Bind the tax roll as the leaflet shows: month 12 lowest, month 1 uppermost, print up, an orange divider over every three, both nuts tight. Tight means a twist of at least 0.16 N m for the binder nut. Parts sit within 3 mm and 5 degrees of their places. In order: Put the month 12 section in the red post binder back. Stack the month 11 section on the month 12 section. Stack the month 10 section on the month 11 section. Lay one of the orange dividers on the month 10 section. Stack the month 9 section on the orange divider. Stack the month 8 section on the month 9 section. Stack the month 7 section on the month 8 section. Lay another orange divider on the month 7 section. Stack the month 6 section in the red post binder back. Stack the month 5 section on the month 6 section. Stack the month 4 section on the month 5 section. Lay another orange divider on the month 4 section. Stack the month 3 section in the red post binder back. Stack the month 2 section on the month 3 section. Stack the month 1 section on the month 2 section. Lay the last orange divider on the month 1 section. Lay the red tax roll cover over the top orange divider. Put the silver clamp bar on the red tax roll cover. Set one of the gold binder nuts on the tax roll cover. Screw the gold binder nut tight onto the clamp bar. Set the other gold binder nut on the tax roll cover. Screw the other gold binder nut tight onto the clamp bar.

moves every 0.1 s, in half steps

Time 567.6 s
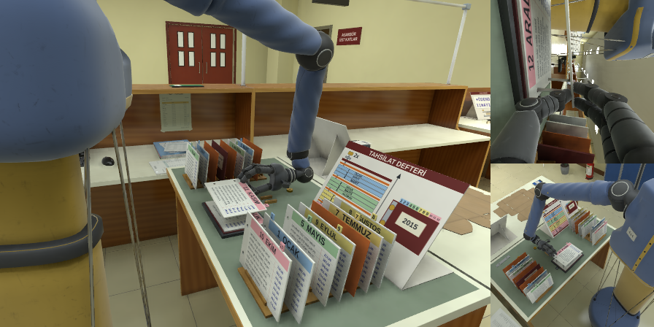C519 R503609516407500464500400501000t500490676i515508677m485512678e553489503

R497482499
R499484498500502500500
R501494497
R501506497
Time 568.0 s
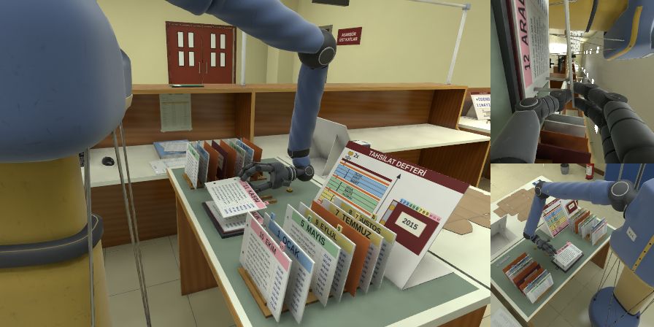C519 R503607516406500465500400500000t500490676i515508677m485512678e554488502

R496512497
R496508497
hold
R498498496499502498500t500522489i500481490m500479490
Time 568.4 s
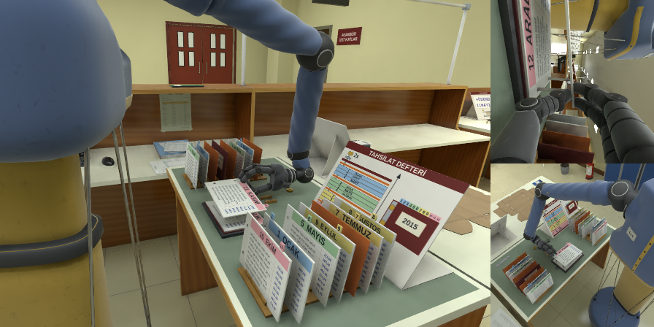C519 R503609516406500465500400500000t500490676i515508677m485512678e553490503

hold
hold
R497488499
R497480499
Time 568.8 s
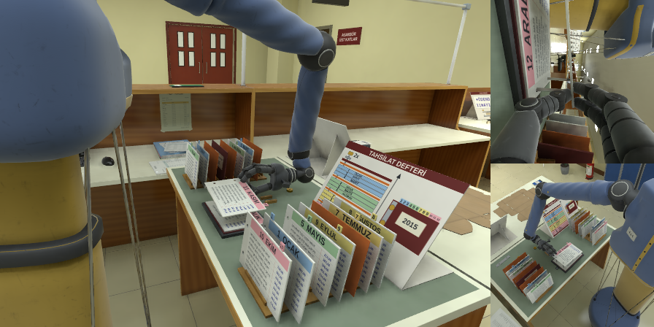C519 R503608516406500466500400501000t500490676i515508677m485512678e554489502

R496484497
R493496495500498500500
R494508496
R495512498
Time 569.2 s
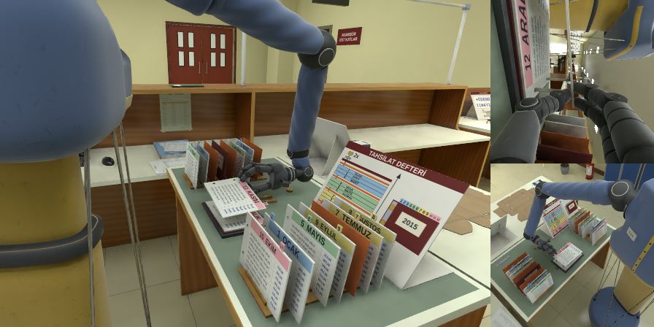C519 R502608516406500465500400500000t500490676i515508677m485512678e554488502

R498508496
hold
hold
R498488496
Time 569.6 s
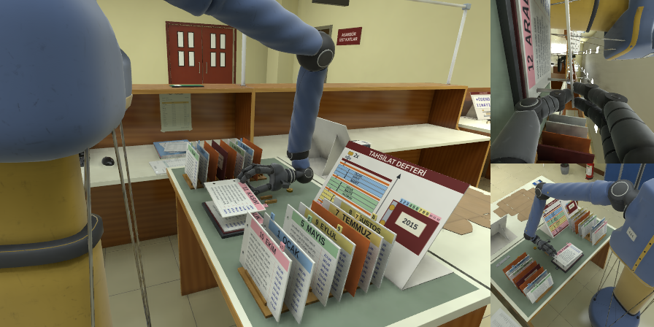C519 R502609515406500465500400501000t500490676i515508677m485512678e553490503

R498476496
R499468498
R501468497499498498500
R503468496499496498500
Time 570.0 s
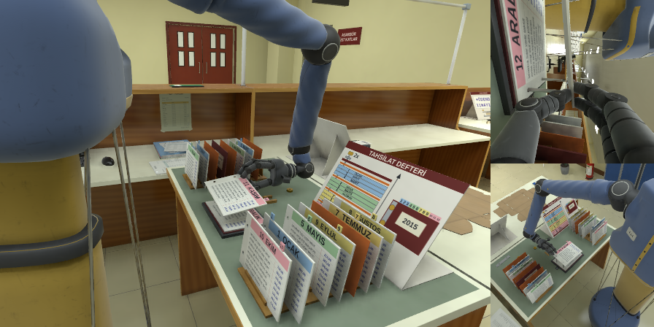C519 R503603515407501464499400501000t500490676i515508677m485512678e556485501

R505470496499494498500
R503478496
hold
hold
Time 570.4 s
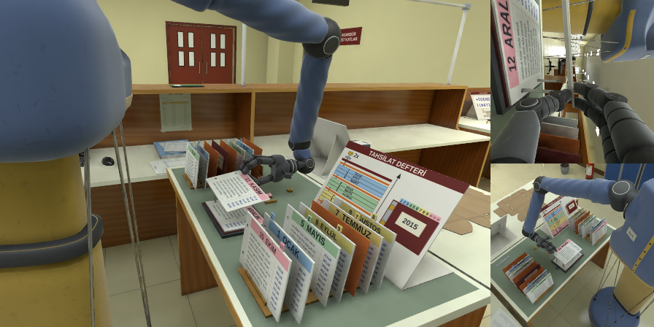C519 R504600515407501462498400501000t500490676i515508677m485512678e557480502

hold
R496508497499502503500
R496518497
R496524497500502500500
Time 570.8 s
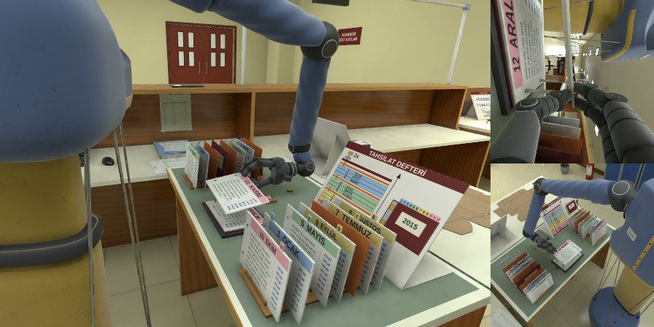C519 R504603515407500463500400501000t500490676i515508677m485512678e555482503

R496522497
R496522497
R496522497
R497522499
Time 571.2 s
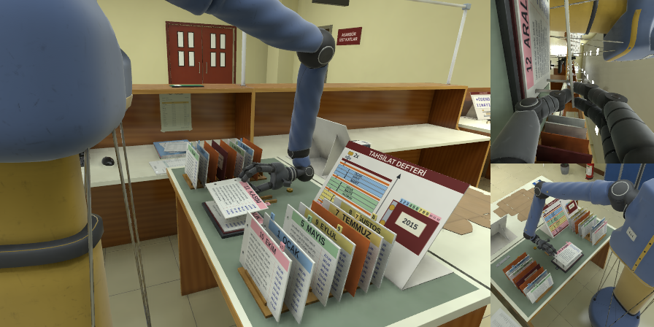C519 R504608515407500463500400501000t500490676i515508677m485512678e553487503

R498520496499502498500
R498512496
R498504496
hold
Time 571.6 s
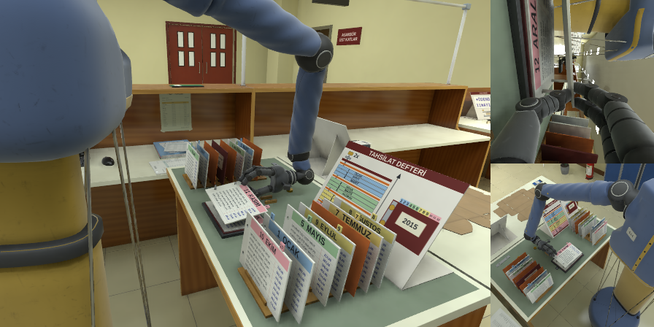C519 R504611515407501464499400501000t500490676i515508677m485512678e552490503

hold
R496500497505500491500t500517492i500486494m500484493
R494504496507500483500t500506498i500495498m500494498
R495506494510500475500t500499500i500501500m500501500
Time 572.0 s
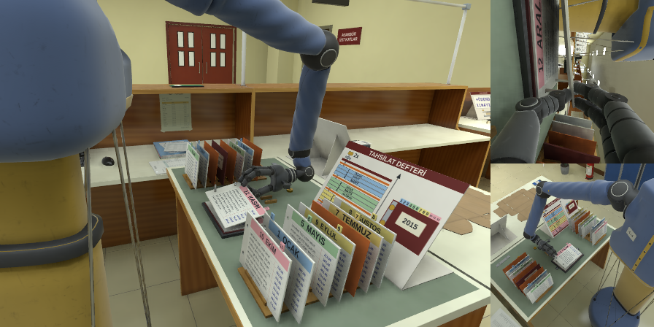C519 R503612515407509464491400497000t500489676i515509678m485513678e555489500

R495506489510500471500t500498500i500502500m500502500
R500506478512500470500t500497500i500503500m500502500
R505504469512500470500t500496500i500504500m500503500
R507504468512500470500t500491499i500508500m500507499
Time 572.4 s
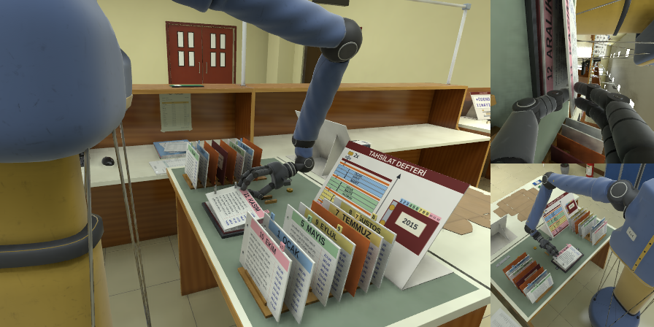C519 R504614511412531465471405489008t500484677i515513677m485516678e566482484

R505506473514500469500t500491499i500508500m500504499
R501508484514500469500t500493500m500503500
R496508493512500470500t500496500
R503504496509500473500
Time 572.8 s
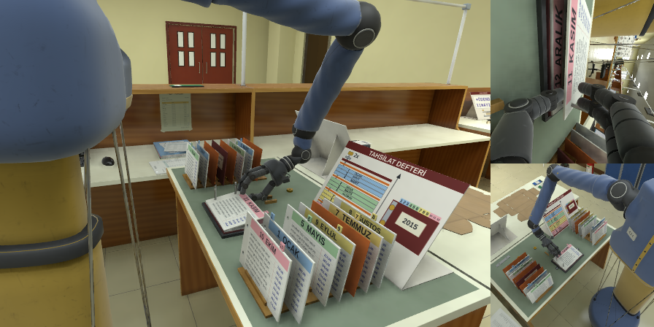C519 R504617508421552468451415481022t500476676i515520678m485520678e572474472

R515498495509500478500t500501500
R528494498510500475500
R530488498513500471500
R527468500514500469500t500502500
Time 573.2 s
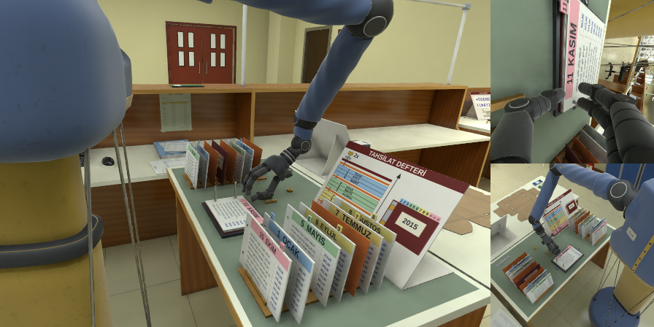C519 R510617508430566472439425476021t500476676i515520678m485520678e576467464

R520444499515500466500t500502500
R506420490512498470500
R495408476508498476500
R482408458
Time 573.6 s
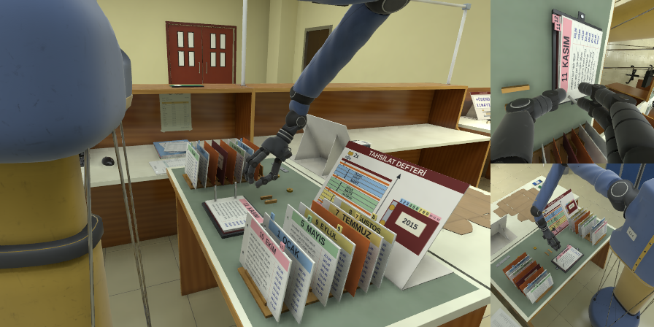C519 R512601505447582479423443469019t500478676i515520678m485520678e580454449

R471416441498498501500
R468426426
R469432419
R475442408500500500500
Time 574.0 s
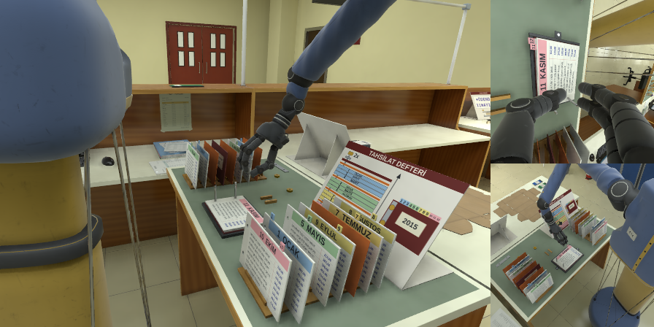C519 R506586490447582478424443469019t500478676i515520678m485520678e582444434

R479452399503500496500e496454411
R484464394503500492500e495452409
R488472393504500489500
R489476392505500487500
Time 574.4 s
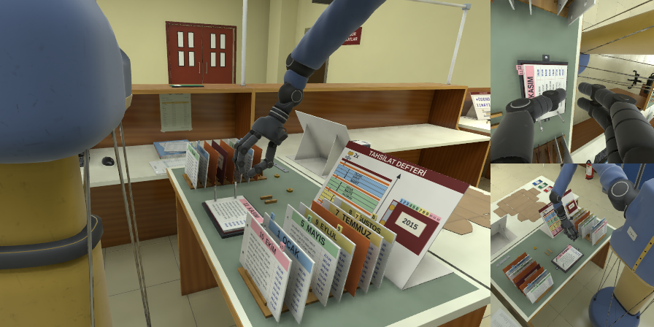C519 R504579469453586481420449468019t500478676i515520678m485520678e580433415

R491478391505500487500
R490478389505500487500e477438416
R493480390506500486500e470442412
R497484390506500484500e468442411
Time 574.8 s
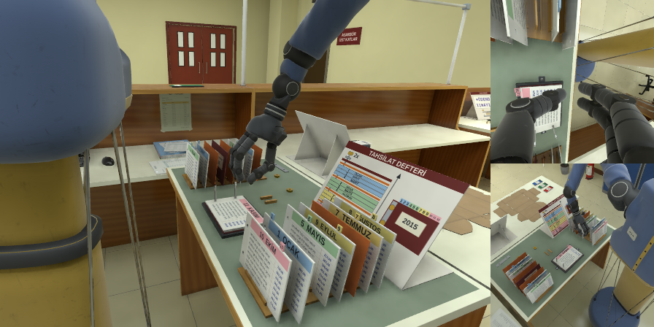C519 R502575446462591485415459466019t500478676i515520678m485520678e575420397

R503492392506500484500e465444419
R513506394506500481500e463452425
R520520404507502479500e466464430
R517534425506502477500e480492450
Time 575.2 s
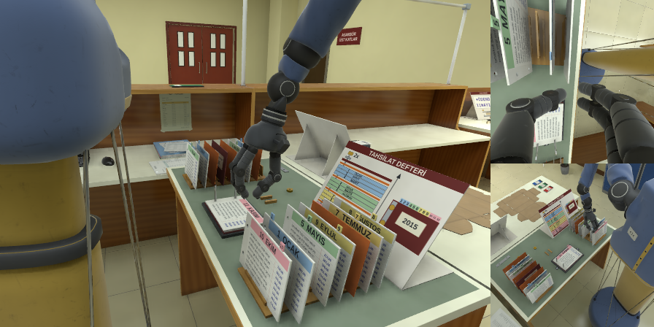C519 R506577425475596490410473465019t500478676i515520678m485520678e568410381

R508544452507500479500
R499546476506500481500
R494540492506500484500
R494522501
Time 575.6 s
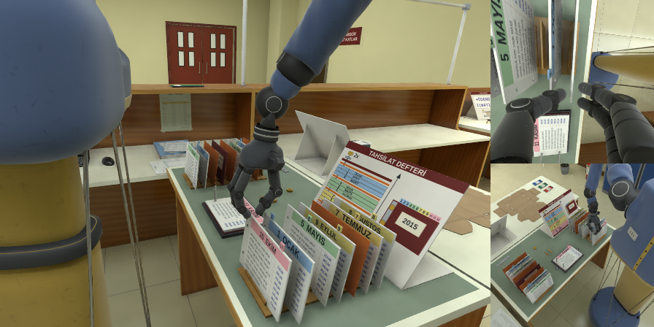C519 R506587420487599494408486464019t500478676i515520678m485520678e568415378

hold
hold
hold
hold
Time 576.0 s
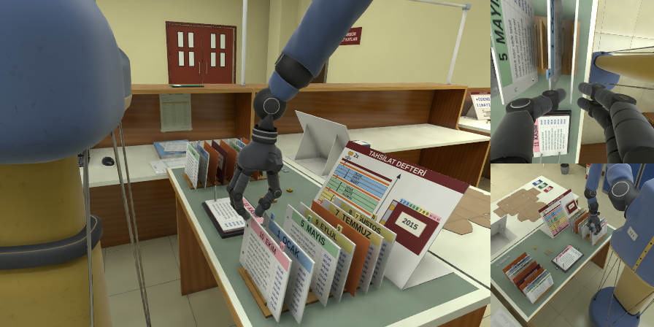C519 R506587420488599494408487464019t500478676i515520678m485520678e569416378

R498500501
R498502501t500504500i500496500m500495500
R498508501502498499500
R498512501t500504500m500495500e502512495
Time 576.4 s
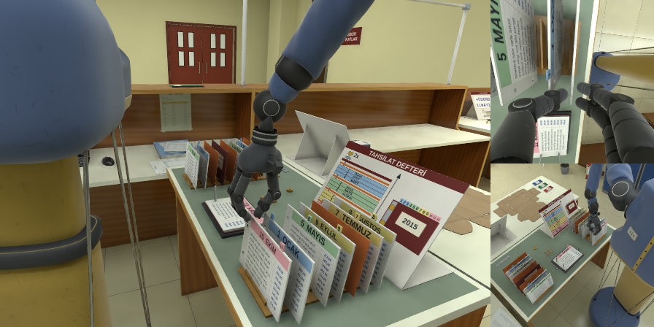C519 R506588420488599495408487463012t500482676i515517678m485516678e569417378

R498512501t500504500i500496500m500495500e503514496
R497510499t500504500i500496500m500495500
R498508501t500504501i500496501m500495500
Rt500504501i500496501m500495500
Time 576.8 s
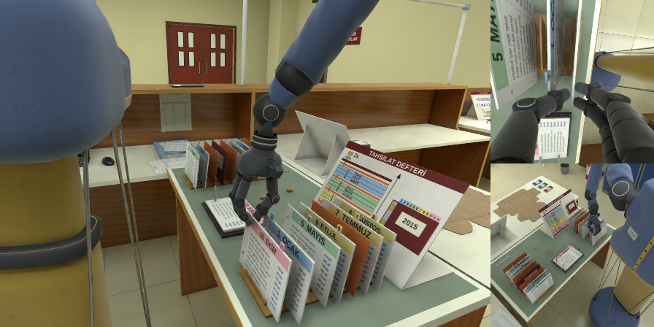C519 R507591420488599495408487463004t500486677i515513678m485512679e570420379

R496500502t500505500i500495500m500499500
Rt500503499i500498499m500497499
Rt500511495i500492496m500490496
Rt500519489i500485492m500483492
R498492501497500504500t500523487i500481491m500480490
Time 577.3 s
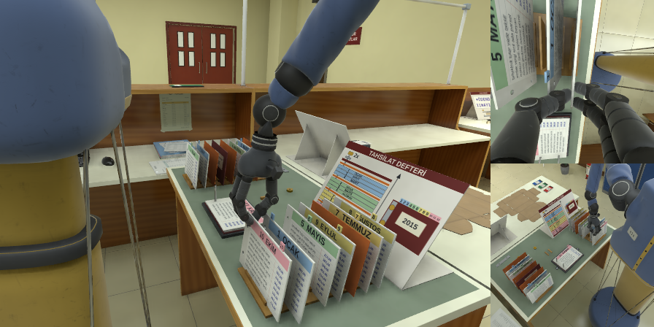C519 R506591420488599495408487463000t500489676i515510677m485510678e570420379

R501480502496500511500
R504466505493500517500
R507452505490500525500t500522488
R510436515487500529500e487452500
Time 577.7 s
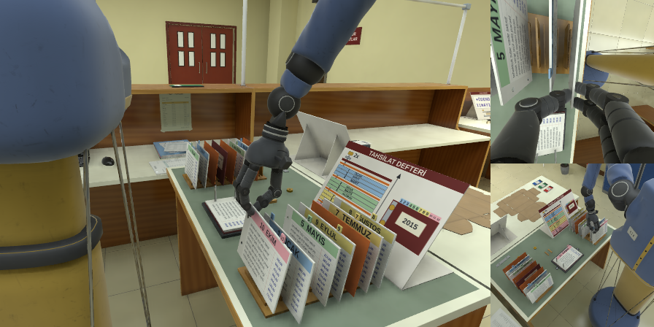C519 R507583420474596490411472464000t500490676i515510678m485510678e568413379

R511420532487500529500e486454503
R510414548489500523500e490462512
R510412562491500518500e495468512
R510414571494500514500e496478511
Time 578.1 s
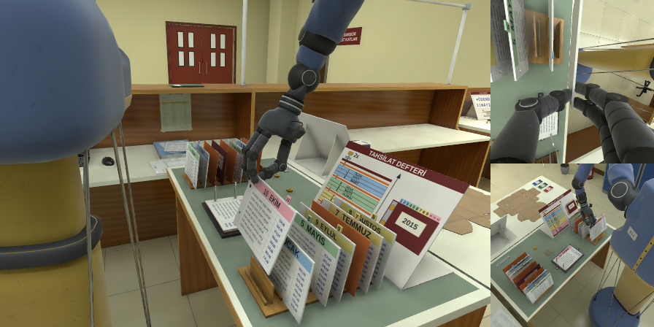C519 R510565431460590484417457466000t500490676i515510678m485510678e565404379

R509416573495500512500e498482514
R508416576495500512500e502488517
R508418576495500512500e506494522
R503432583494500514500e519512540
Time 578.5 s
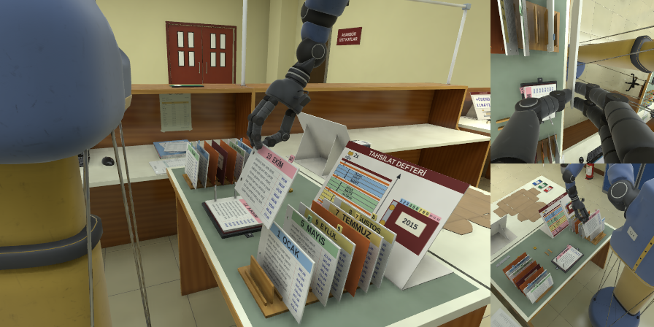C519 R512548446453586481420449468000t500490676i515510678m485510678e564400381

R493456595492500520500e537538567
R486480607489500523500e551562591
R479496613490500525500e551576609
R476508614491500527500e548582612
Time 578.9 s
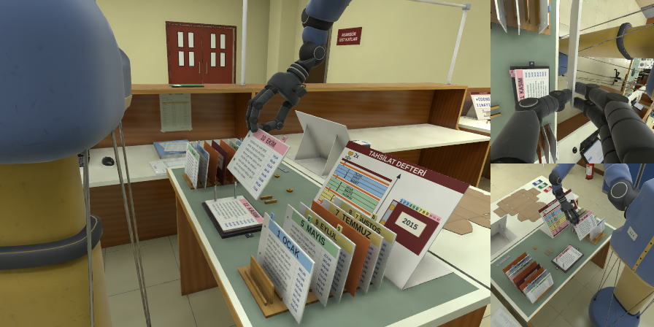C519 R509545467440576476429435471000t500490676i515510678m485510678e573410396

R476514610489500528500e542588618
R478526604488500526500
R479540597490500525500
R481556589492500524500
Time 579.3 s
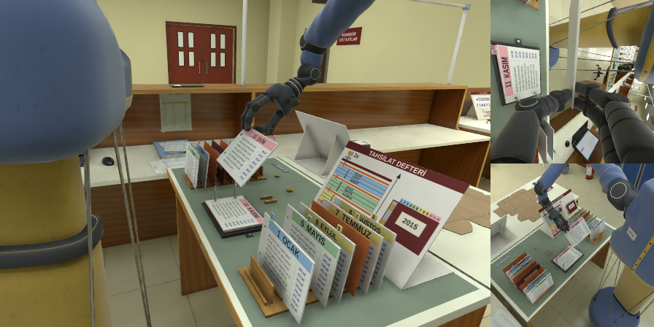C519 R505551489427561470443421477000t500490676i515510678m485510678e580428421

R485568583492500524500
R488576575491500522500
R488582571491500522500
R490582561490502525500
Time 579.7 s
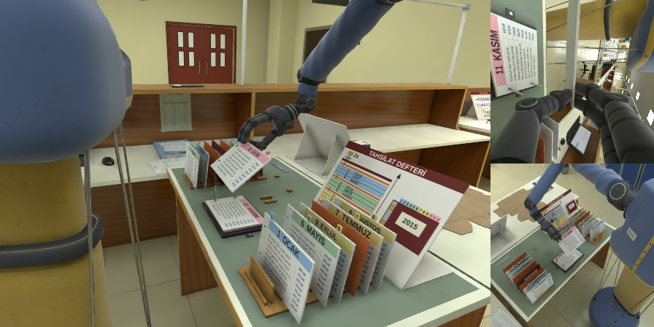C519 R503568505417545466459411483000t500490676i515510678m485510678e581449446

R492582548488502526500
R496580538488500526500
R500572522490500525500e459598611
R499564512490500525500e448586617
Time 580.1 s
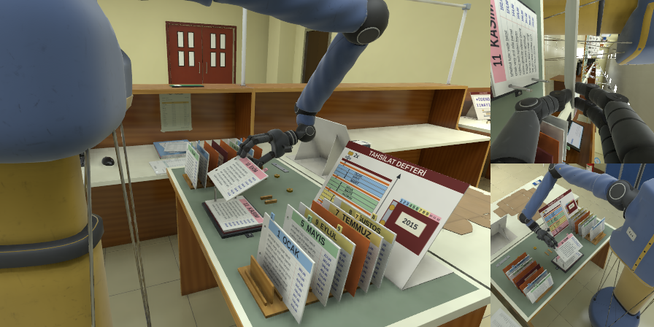C519 R503583512410525464477403491000t500490676i515510678m485510678e575470467

R499550507490500520500m500479491e443572624
R495538504492500515500e444554612
R496522502495500509500e452528597
R493518495497498508500e446514600
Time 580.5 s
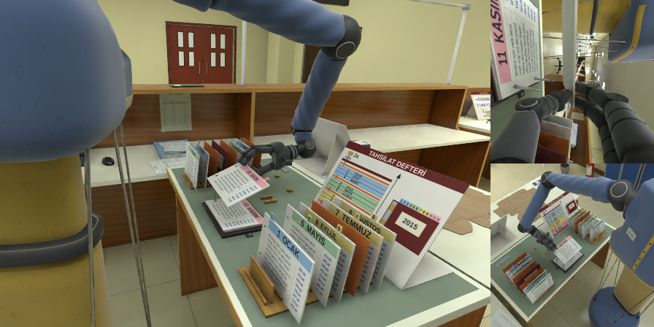C519 R503591514408513463487401495000t500490676i515510678m485511679e566480485

R493516495497498508500t500521489m500478489
R493514499496500506500
R493516499496500506500
R493518495495498507500
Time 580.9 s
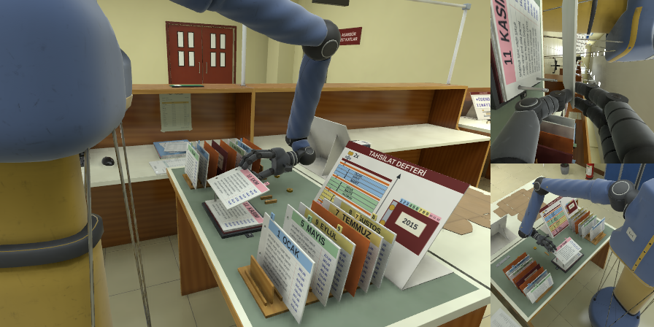C519 R504595515407508463493400497000t500490676i515510678m485511679e556481502

R495522498495498512500
R498526501495500512500
R499518498495500509500e467524532
Re487514511
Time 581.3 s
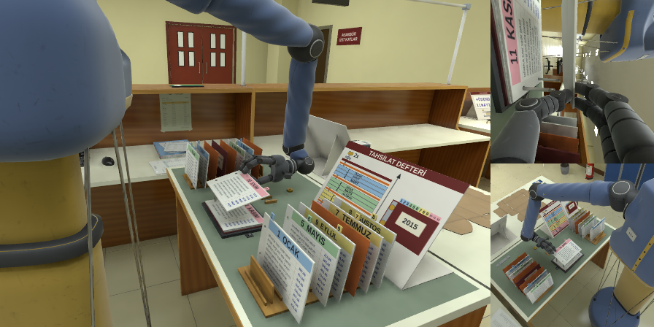C519 R504600516407499462501400501000t500490676i515510678m485511679e547483514

hold
hold
hold
hold
hold
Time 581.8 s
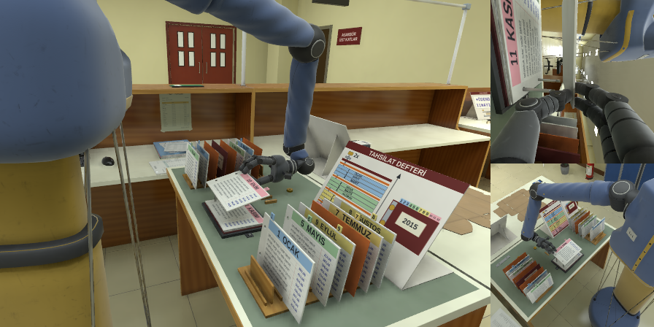C519 R504600515407500462500400501000t500490676i515510678m485511679e548483513

hold
R496498495
hold
hold
hold
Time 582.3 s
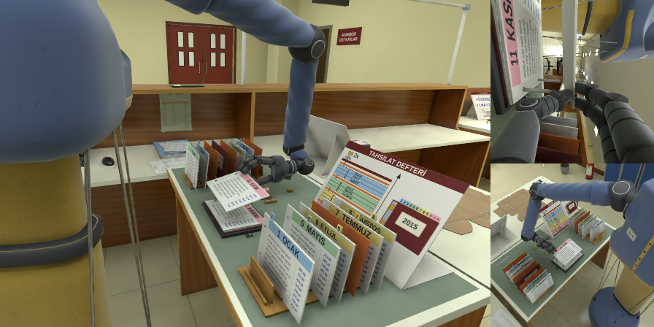C519 R504600515407500462500400501000t500490676i515510678m485511679e548484513

R496506495m500477488
R495516494e491522500
R495520494e492526497
R496520493e491526500
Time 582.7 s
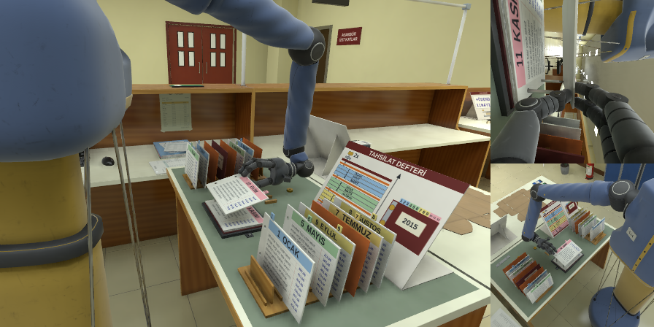C519 R503603515407499462500400501000t500490676i515510678m485511678e548486512

R496520495e489526501
R496520497e491524500
R497520499e489526501
R498520496e490528498
